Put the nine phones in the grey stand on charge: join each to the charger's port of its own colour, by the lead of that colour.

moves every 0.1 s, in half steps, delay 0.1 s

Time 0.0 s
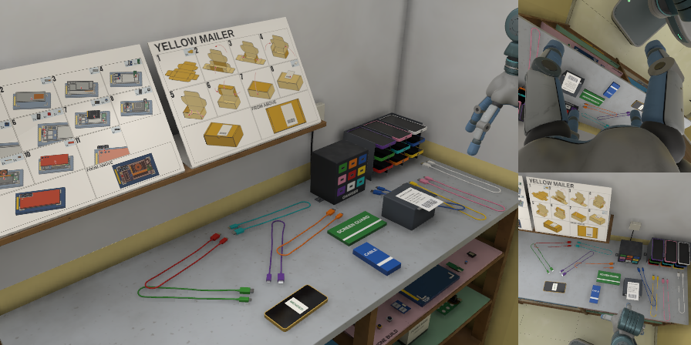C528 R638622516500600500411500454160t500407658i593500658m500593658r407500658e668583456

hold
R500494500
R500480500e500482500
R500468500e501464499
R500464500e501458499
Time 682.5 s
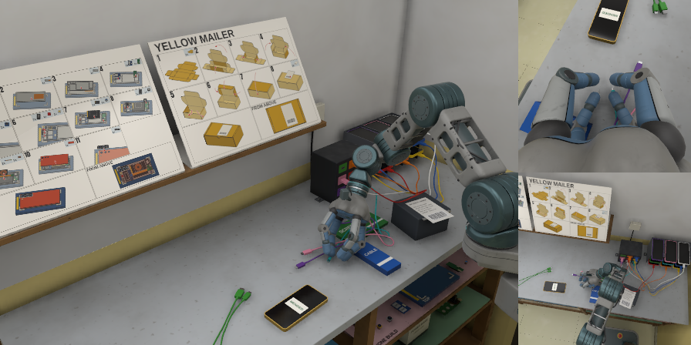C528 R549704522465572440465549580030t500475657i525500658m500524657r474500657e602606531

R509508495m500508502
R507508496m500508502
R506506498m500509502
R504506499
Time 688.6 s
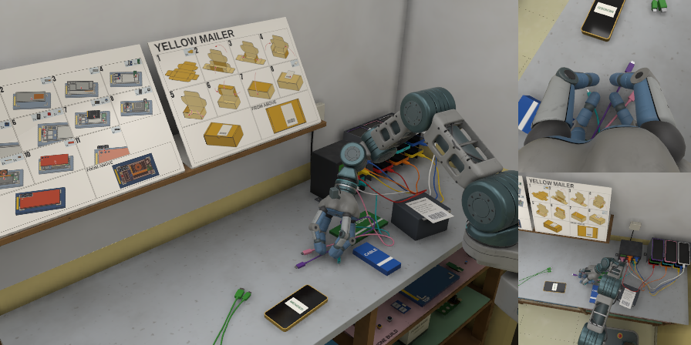C528 R544704525470574440461547579032t500475657i525500658m500526657r475500658e598609532

R510502496
R510504496
R509506498r496500500
R507506499
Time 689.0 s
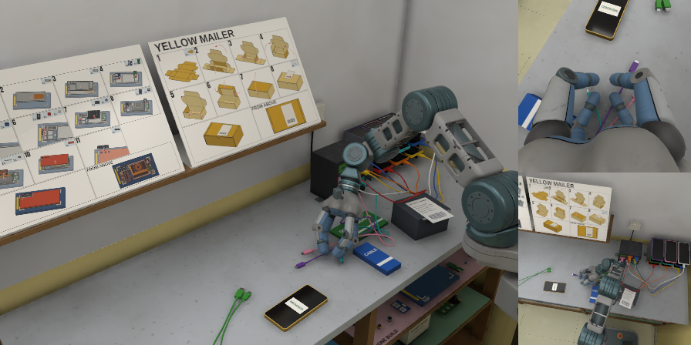C528 R546705525470574440460547578032t500475657i525500658m500526657r475500658e599608532

Rr495500501
Rr494500502
hold
Rr493500503
Rr492500503
hold
Rr492500503
R501500499r491500503
hold
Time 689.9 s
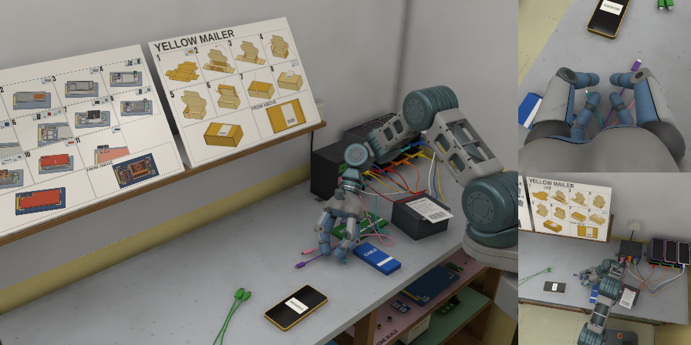C528 R547705525470574440460547578032t500475657i525500658m500526657r476500656e599608532

R504500499r491500503
R504500499
R507498499
R507498499r492500503
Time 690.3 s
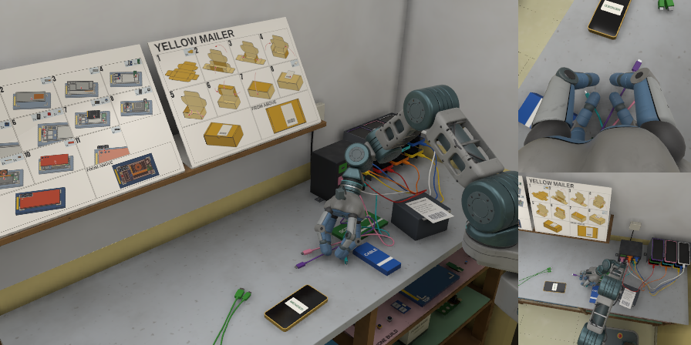C528 R547705524470574440460547578032t500475657i525500658m500526657r474500657e600608532

R507498499
R509498498r495500502
R509498498r496500501
R509498498r497500501
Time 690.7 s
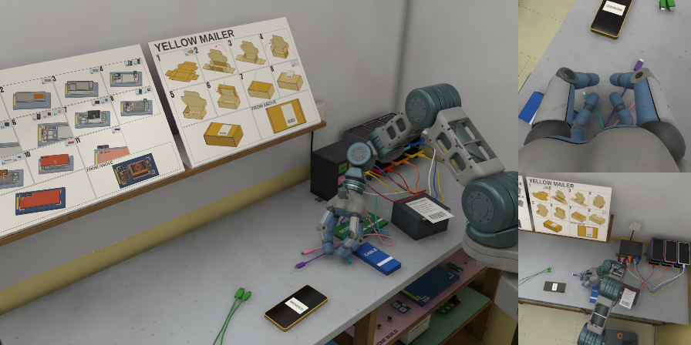C528 R549704524470574440460547578032t500475657i525500658m500526657r471500659e601607532

R507494499r499500500
R506490500
R505482512499500501500r503500498
R507476526r505500498
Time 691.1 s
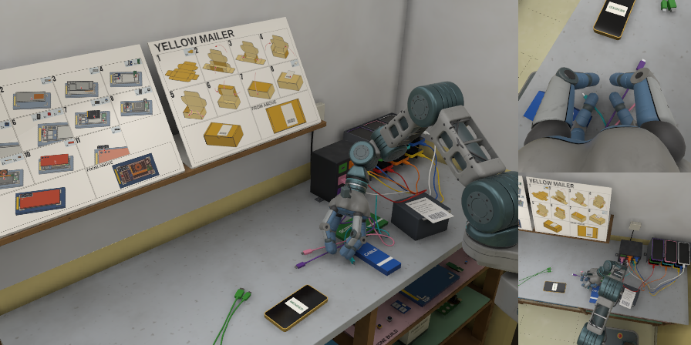C528 R551703524470574440460547578032t500475657i525500658m500526657r469500659e602605531

R509478537496500501500
R509484537496500501500
R507490529497500503500
R502494517
